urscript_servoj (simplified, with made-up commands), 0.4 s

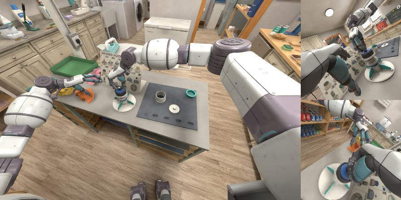R joints 99 21 -98 88 94 -44 -16, 686 158 189, 0 -1 -100, 19 98 -1, 20, tips 22 36 153, 34 78 155, 9 76 154. L joints 40 46 -14 79 117 -69 -75, 716 345 175, 22 -55 -80, -31 74 -60, 119, tips 21 14 152, 30 -130 154, 6 -130 154. Torso joints 532. Base. Head -6 52. Camera 148 -9 701, 61 -7 -79, -11 -99 0
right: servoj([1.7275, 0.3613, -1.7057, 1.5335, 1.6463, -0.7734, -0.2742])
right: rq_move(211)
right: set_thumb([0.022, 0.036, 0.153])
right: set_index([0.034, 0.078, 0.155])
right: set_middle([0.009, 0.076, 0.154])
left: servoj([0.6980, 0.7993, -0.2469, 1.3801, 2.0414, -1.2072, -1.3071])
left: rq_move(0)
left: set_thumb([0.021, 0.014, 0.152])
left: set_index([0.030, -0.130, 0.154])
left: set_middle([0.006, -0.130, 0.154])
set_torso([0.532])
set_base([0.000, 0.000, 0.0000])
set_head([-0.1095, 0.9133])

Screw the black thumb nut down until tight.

right: servoj([1.6508, 0.3889, -1.6241, 1.6812, 1.0719, -0.8946, 0.5441])
right: rq_move(243)
right: set_thumb([0.025, 0.063, 0.144])
right: set_index([0.031, 0.063, 0.150])
right: set_middle([0.008, 0.065, 0.149])
left: servoj([0.6997, 0.7989, -0.2480, 1.3782, 2.0406, -1.2079, -1.3071])
set_base([0.000, 0.000, 0.0001])
